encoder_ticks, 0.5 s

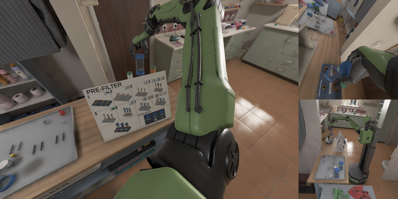R joints -38 132 56 63 102, 555 -486 283, 2 -1 -100, 78 63 1, 51, tips 15 13 124, 24 79 125, 6 79 125, -11 43 56. Torso joints 636. Base. Head -49 48. Camera 102 -60 569, 44 -50 -75, -75 -66 0
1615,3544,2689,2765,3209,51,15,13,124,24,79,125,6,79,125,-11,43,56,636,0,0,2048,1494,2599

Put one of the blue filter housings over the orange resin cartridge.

1593,3534,2633,2766,3211,35,15,40,118,23,66,123,6,65,122,-11,43,56,636,0,0,2048,1494,2599
